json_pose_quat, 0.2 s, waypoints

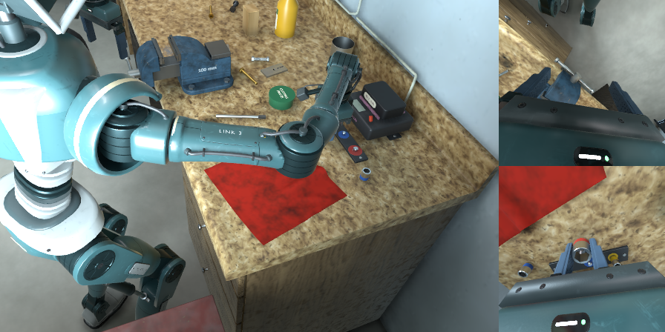R 523 -424 410, 1 0 -100, 57 82 0, 30. L 298 132 552, 0 0 -100, 0 100 0, 110. Base. Camera -266 -705 1180, 55 36 -75, 59 -80 5
{"right": {"position": [0.523, -0.424, 0.410], "rotation": [0.003, 0.300, 0.954, 0.001], "gripper": 0.030}, "left": {"position": [0.298, 0.132, 0.552], "rotation": [0.001, 0.000, 1.000, 0.000], "gripper": 0.110}, "base": [0.000, 0.000, 0.000]}

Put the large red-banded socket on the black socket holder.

{"right": {"position": [0.532, -0.494, 0.412], "rotation": [0.000, 0.297, 0.955, 0.000], "gripper": 0.001}, "left": {"position": [0.297, 0.132, 0.552], "rotation": [0.000, 0.000, 1.000, 0.000]}}
